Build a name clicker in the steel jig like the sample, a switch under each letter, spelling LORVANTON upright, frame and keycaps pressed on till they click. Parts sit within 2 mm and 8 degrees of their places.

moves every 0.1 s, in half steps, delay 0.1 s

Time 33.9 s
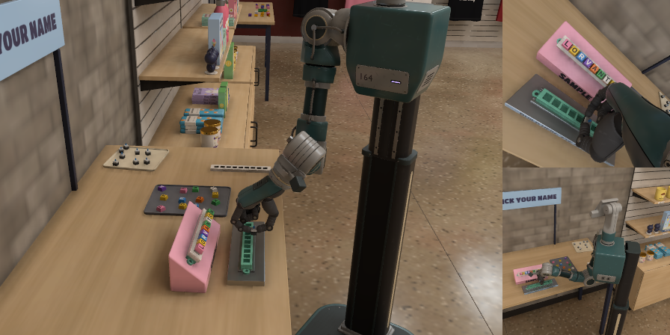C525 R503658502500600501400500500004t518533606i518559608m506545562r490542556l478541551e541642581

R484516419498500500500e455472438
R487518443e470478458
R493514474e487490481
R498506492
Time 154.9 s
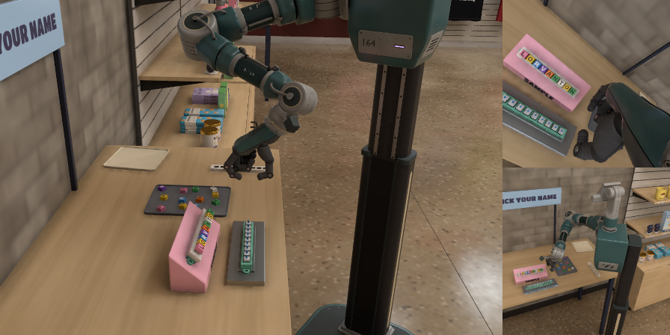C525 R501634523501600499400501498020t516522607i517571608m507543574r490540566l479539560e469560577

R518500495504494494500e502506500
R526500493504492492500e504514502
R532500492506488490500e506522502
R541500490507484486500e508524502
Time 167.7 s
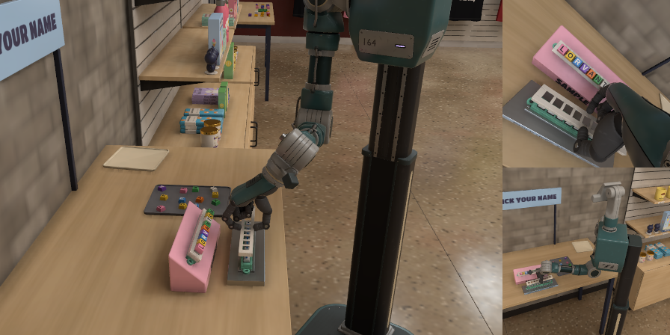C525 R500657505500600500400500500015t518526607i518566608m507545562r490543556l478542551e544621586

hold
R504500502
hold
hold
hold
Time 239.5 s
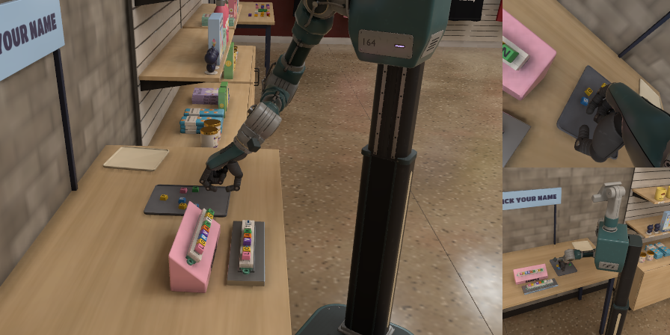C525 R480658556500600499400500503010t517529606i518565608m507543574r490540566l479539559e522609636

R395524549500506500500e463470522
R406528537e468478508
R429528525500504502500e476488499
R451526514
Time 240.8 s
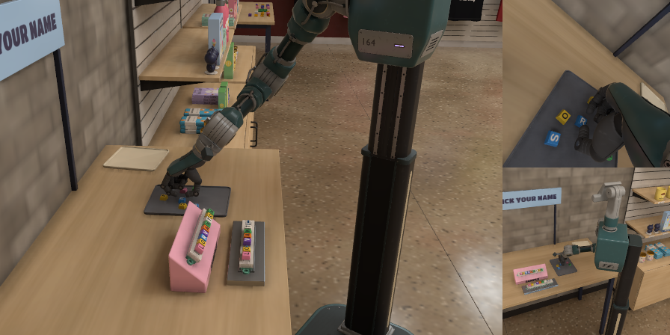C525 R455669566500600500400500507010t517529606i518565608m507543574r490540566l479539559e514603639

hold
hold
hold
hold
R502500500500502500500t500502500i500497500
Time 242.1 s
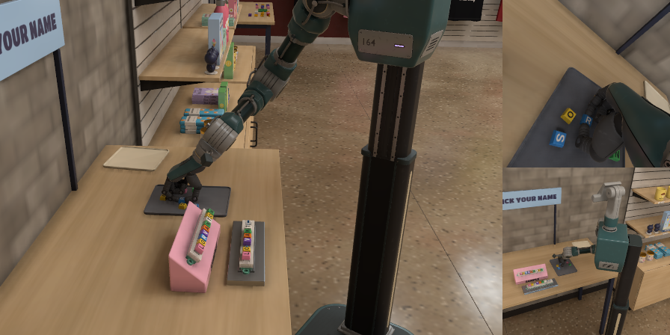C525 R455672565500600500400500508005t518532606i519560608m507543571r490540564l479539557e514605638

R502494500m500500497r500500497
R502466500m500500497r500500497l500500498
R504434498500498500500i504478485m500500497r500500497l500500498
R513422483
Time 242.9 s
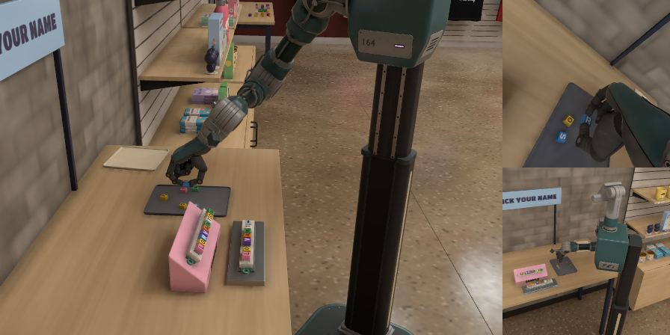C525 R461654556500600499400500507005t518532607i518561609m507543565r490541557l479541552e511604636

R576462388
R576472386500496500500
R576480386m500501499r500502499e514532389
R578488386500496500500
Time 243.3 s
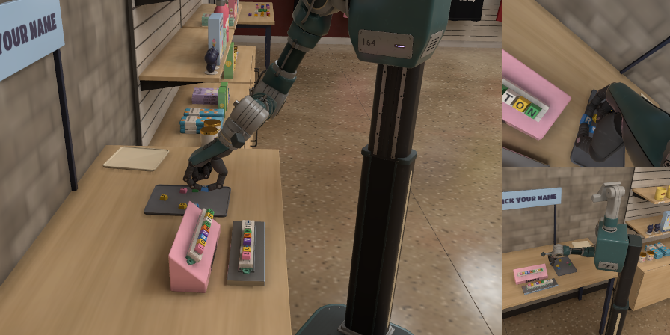C525 R475647534500600499400500504005t519532607i518560608m507544563r490542556l478542551e513612617

R578494386
R578506388500496498500
R576518390e533508398
R567536403500496500500
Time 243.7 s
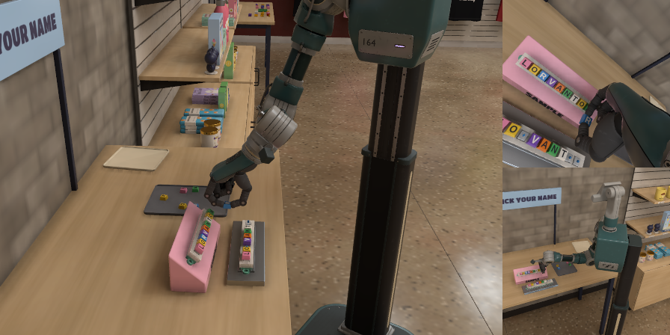C525 R490647511500600500400500502006t519532607i518560608m507545562r490543556l478542551e518617595

R554548421
R537554450
R519550475
R508532494
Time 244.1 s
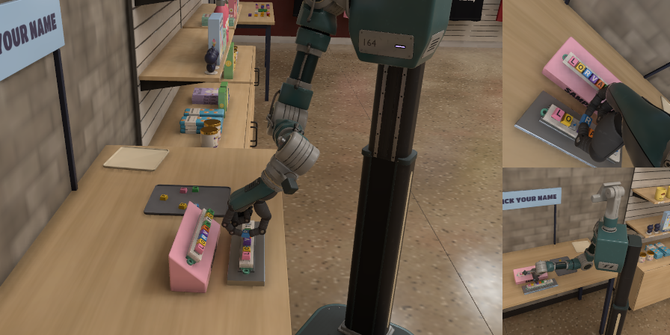C525 R500657496500600500400500501006t519532607i518560608m507545562r490543556l478542551e525617580

R504514500
hold
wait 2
R502500500
R502502500
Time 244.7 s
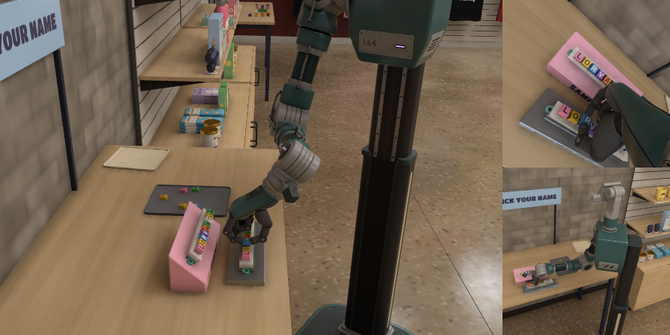C525 R500660496500600500400500501006t519532607i518560608m507545562r490543556l478542551e526618580

R502506500
R502508500
R502510500
R502510502
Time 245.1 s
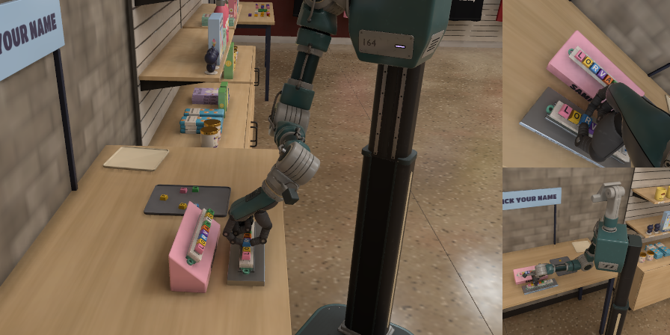C525 R500661496500600500400500501006t519532607i518560608m507545562r490543556l478542551e526618580

R504510502
R502510502
R502512500
R502516502
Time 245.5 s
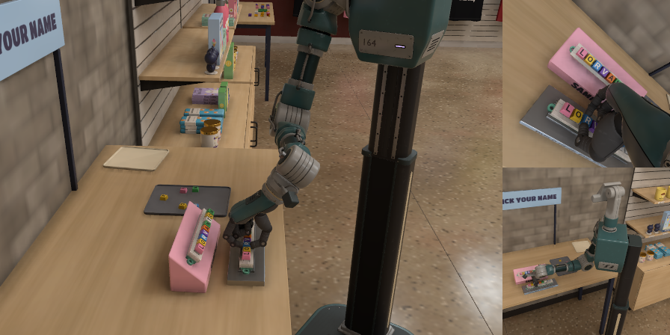C525 R500663496500600499400500501006t519532607i518560608m507545562r490543556l478542551e527618580

R502518502
Rt500523486
R502514502
hold
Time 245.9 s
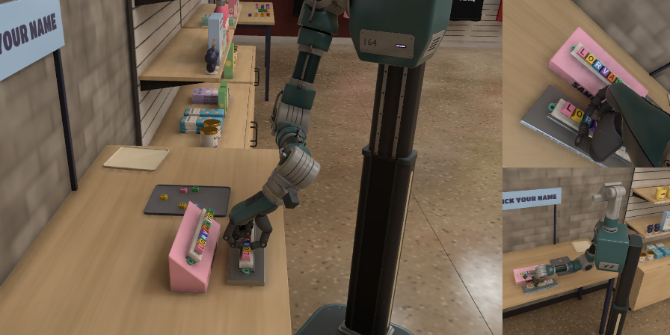C525 R500663496500600499400500501006t519532607i518561608m507545562r490543556l478542551e527618580

hold
R502510502t500512494i503488494
R502504502t501500500i500499500
R502502502t500499500i499501500
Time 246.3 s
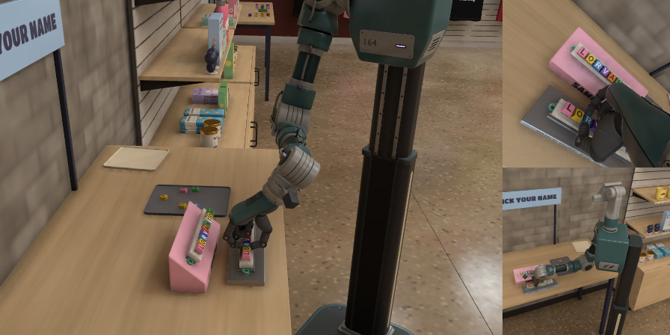C525 R500663496500600499400500501006t519532607i519561608m507545562r490543556l478542551e527618580

R502498500t500498500i499502500
R502496502t500497501i499503500
R502490502t500496501i500503500
R504466502t499498500i499503500m500499502r500499501l500499501
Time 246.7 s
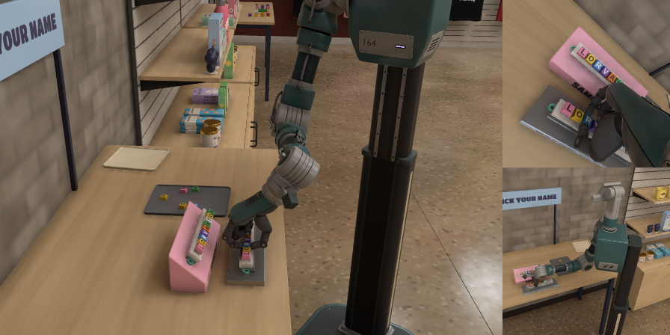C525 R500663496500600500400500501009t519530607i518562608m507545562r490543556l478542551e527618580

R504442504500502500500t499500499m500499506r500499502l500500503e488496497
R509444526500514500500r500498506l501498505e496500508
R511466557500530500500m500500506r500499504l500499503
R509486593500550500500i500500499m500500506r500497504l501498504
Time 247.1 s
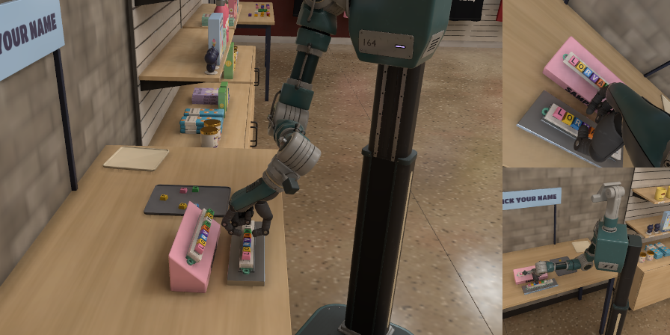C525 R500654498500600499400500504011t518529606i517565608m507544567r490542559l478541554e526617580

R502496616500568500500r500498504
R490506626500580500500t499500500m500500503l501499503e566518539
R476512621500584500500e601514519
R460516614502586500500r500501501e607506491
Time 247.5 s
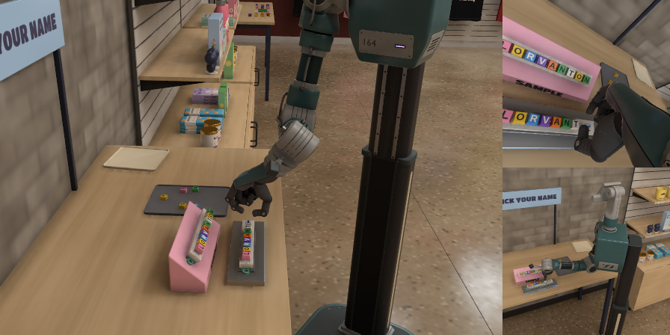C525 R500653519500600498410501544011t518529606i517565608m507544573r490539564l479539558e534621589

R447518608504586500500r500501501l500500501e584498468
R431522599504586500500r500501501e543494448
R417526590502586502500e507490436
R404526577502586502500e468484426
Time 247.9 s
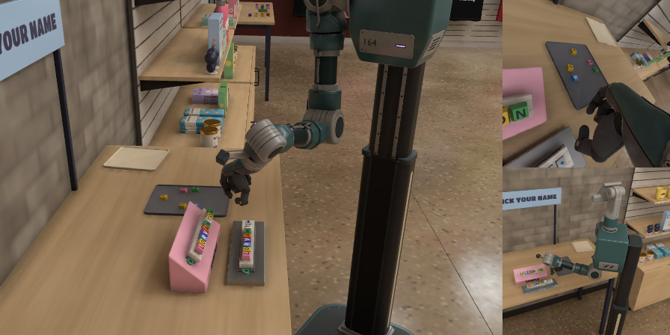C525 R490656540501600499450501586011t517529606i517565608m507544574r490540565l479539560e551621585

R397528567502582500500e432478425
R397528551502574500500e407476437
R404528537500562500500e396474459
R425524524500546502500e407476479
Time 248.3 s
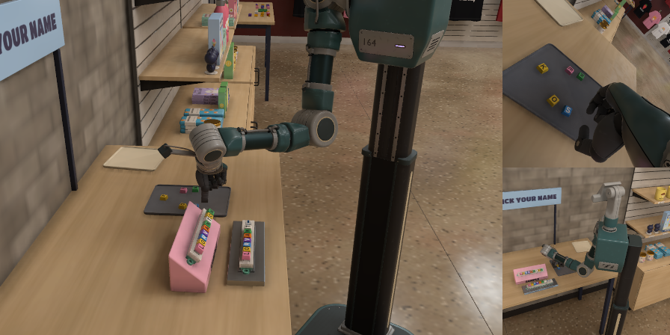C525 R470662554501600500503500600011t517529606i517565608m507544574r490540566l479539560e540617571

R449520514500530502500e435478483
R478514505500514502500e467486486
R494504502e488494491
hold
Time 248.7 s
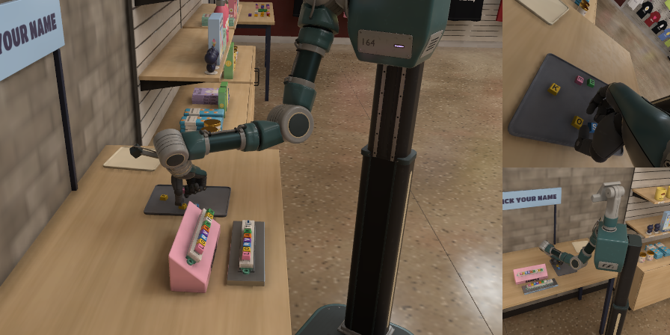C525 R458667557501600500527500596011t517529606i517565608m507544574r490540566l479539560e526613567

R502498502500500500500
hold
hold
R498512500
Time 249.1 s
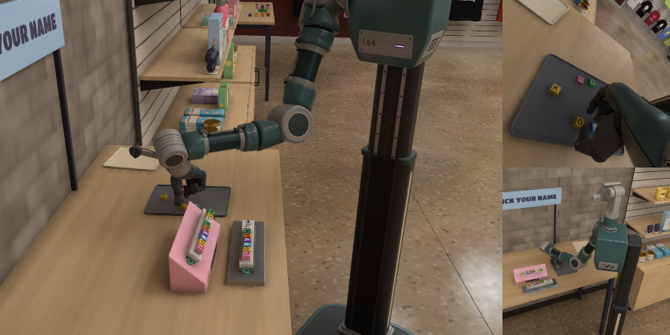C525 R458667557501600500527500596011t517529606i517565608m507544574r490540566l479539560e526613567

R496522502
R496526502
R500518502
R502510500
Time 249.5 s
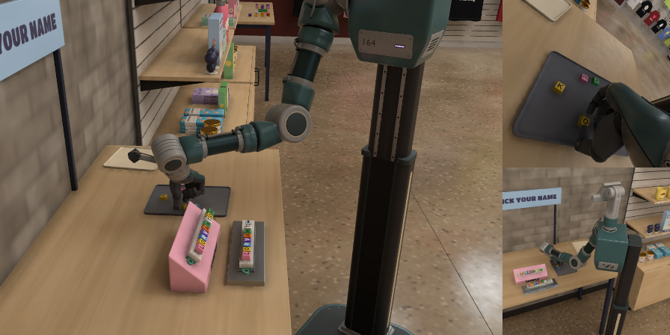C525 R457671557501600500527500596011t517529606i517565608m507544574r490540566l479539560e525613567

hold
hold
hold
Rt500505500i500495500
R502498500500502500500
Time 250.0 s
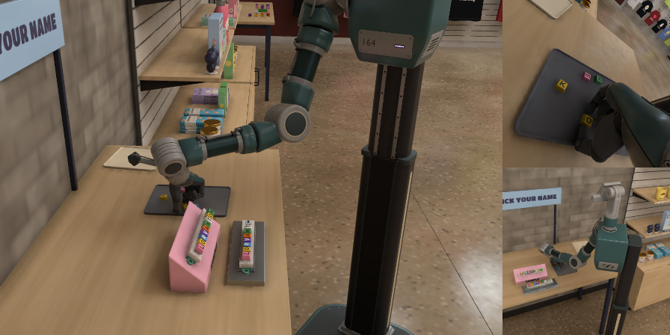C525 R457672557501600500527500596011t517529606i517565608m507544574r490540566l479539560e524613567

Ri500495500
Rt500501500
Rt501505497i501492496m500500499r500500499l500501499
Rt502514492i503485491m500500497r500500497l501500497
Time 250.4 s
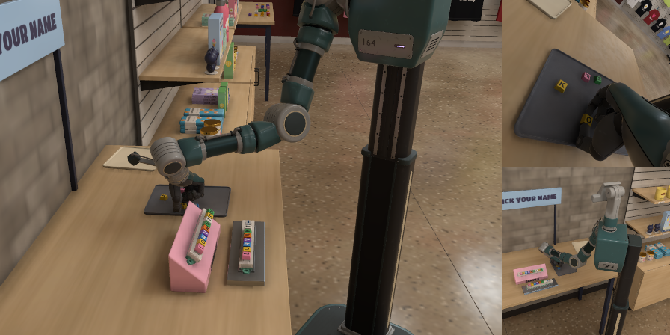C525 R457672557501600500528500596005t517532607i518561608m507544574r490540566l479539560e524613567

Rt503521487i505480486l501500497
Rm500500497r500500497l501500497
Rt503523486i505478486m500500497r500500497l501500497
R504496502m500500497
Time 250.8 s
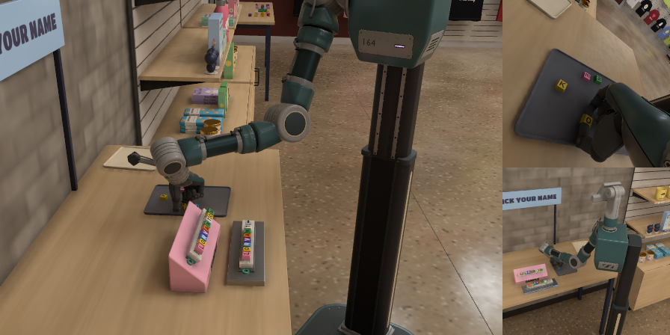C525 R457672557501600500528500596005t518532607i518561608m507544570r490540562l479539556e524613567

R504480502m500500497r500500497l500500498
R506462500500496500500t502523485m500500497l500500498
R522452495500480502500m500500497r500501497e527514517
R545456490500462502500m500500497l500501498
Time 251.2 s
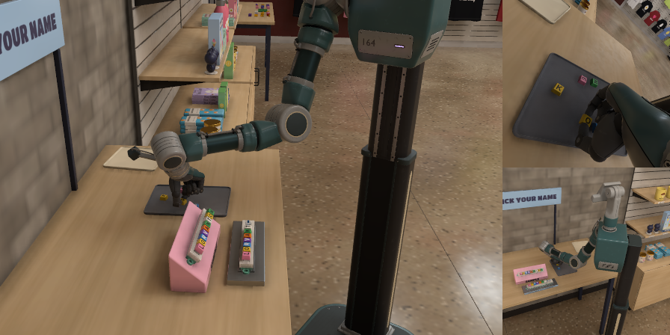C525 R457667557501600500526500597005t519532607i518560608m507544566r490540559l479539553e525613567

R571462485500440500500
R587468480502424500500m500501498r499501499e580536576
R595474475502414500500e565532605
R596480471500412500500r500501499l500501499e546524614
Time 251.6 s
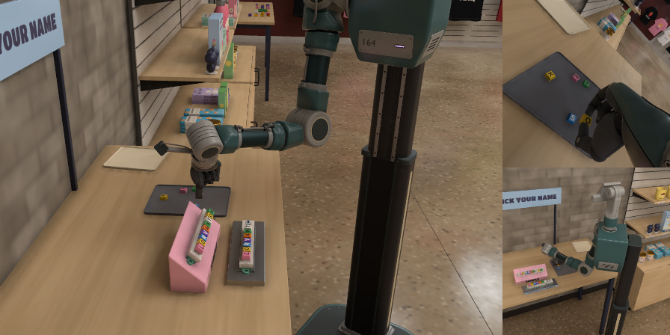C525 R471660554500600500483500599005t519532607i518560609m507545563r490541557l479540552e539619576

R594484467500414498500e539512602
R592488464500414498500e536506590
R586490458500414498500r499502499l500501500e526500579
R580492452500414500500e512498573
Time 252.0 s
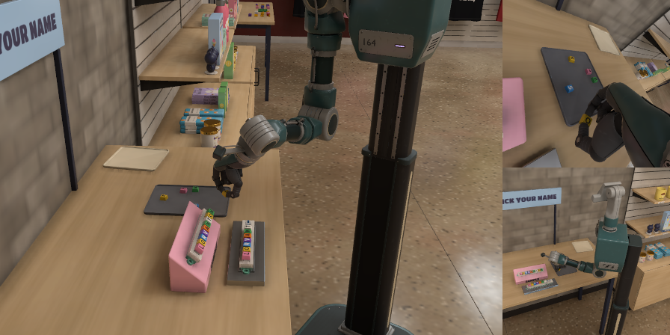C525 R488656547500600500431500572006t519532607i518560609m507545563r490542556l478541551e548622597

R573496442500414500500e495496558
R564504429500416500500e480496541
R538512416498428498500e461498510
R512518411498444498500e431498485
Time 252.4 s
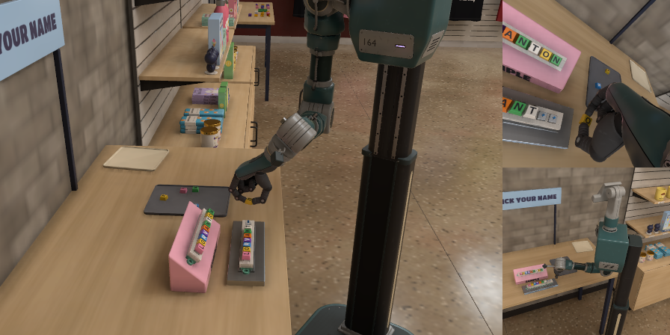C525 R502656535499600501402499522006t519532607i518560609m507545563r490543556l478542551e548622608

R492520424498466500500e419496472
R481516445500484500500e429494470
R485508471e459494480
R495502488
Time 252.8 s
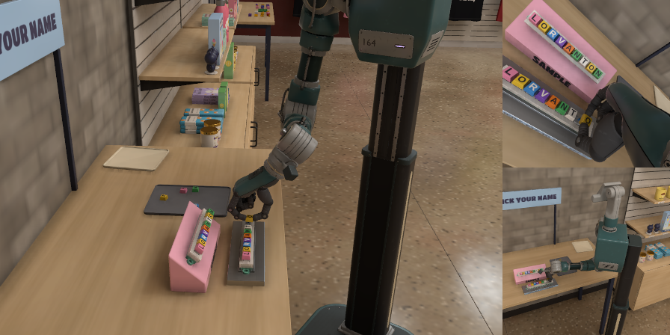C525 R500660521500600501400500501006t519532607i518560609m507545563r490543556l478542551e534621604

hold
hold
hold
R500500502498498500500
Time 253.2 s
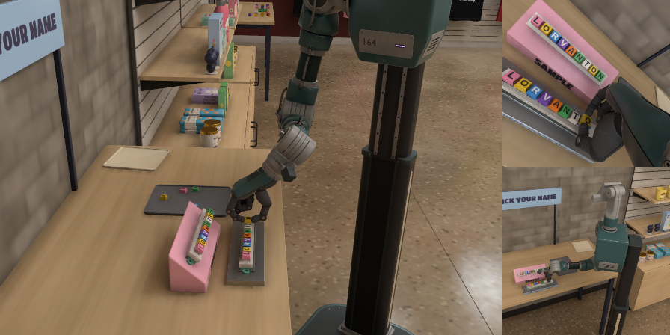C525 R500660520500600500400500501006t519532607i518560609m507545563r490543556l478542551e532621603

R500502502
R502506502
R502508500500498500500
R502510500t500523484
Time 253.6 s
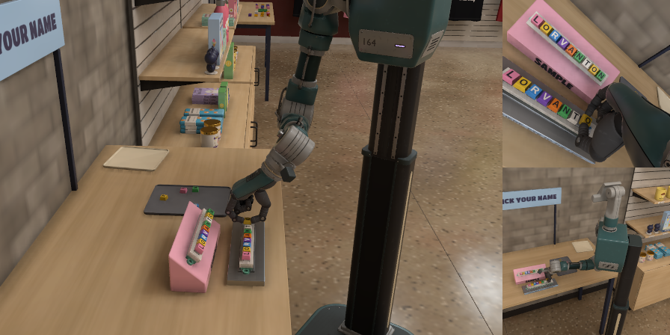C525 R500661520500600499400500500006t519532607i518560609m507545563r490543556l478542551e532620604

R502510500
R502510500
R502512500
R502514502
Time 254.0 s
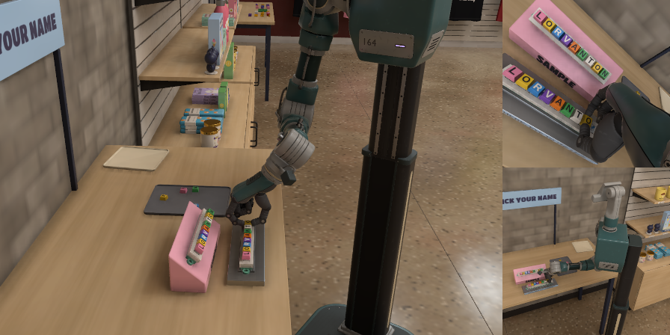C525 R500662520501600499400501499006t517532607i518560609m507545563r490543556l478542551e532620604

R502518502
hold
R500516502
Rt504522486i505478485
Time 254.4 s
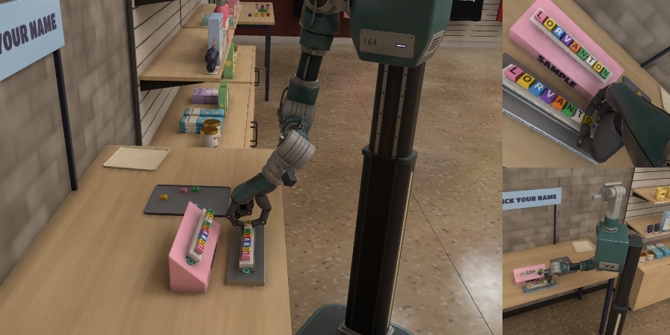C525 R500663520500600499400500499006t516532607i518561609m507545563r490543556l478542551e533620604

hold
hold
R500510504t502512494i502488494
R500506504t499500500i500499500
